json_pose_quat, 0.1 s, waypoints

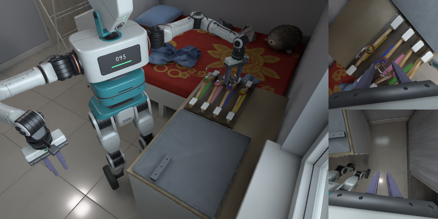R 398 -404 1028, 0 0 -100, 17 -99 0, 26. L 297 613 935, 0 0 -100, -21 -98 0, 62. Base. Camera 988 -308 1772, -60 38 -70, 55 84 -2
{"right": {"position": [0.398, -0.404, 1.028], "rotation": [0.001, -0.996, -0.086, 0.001], "gripper": 0.026}, "left": {"position": [0.297, 0.613, 0.935], "rotation": [0.001, 0.994, -0.108, 0.000], "gripper": 0.062}, "base": [0.000, 0.000, 0.000]}

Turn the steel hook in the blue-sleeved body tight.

{"right": {"position": [0.397, -0.405, 1.029], "rotation": [0.000, -0.996, -0.090, 0.000]}, "left": {"position": [0.297, 0.613, 0.936], "rotation": [0.000, 0.995, -0.095, 0.001], "gripper": 0.022}, "base": [0.000, 0.000, -0.001]}
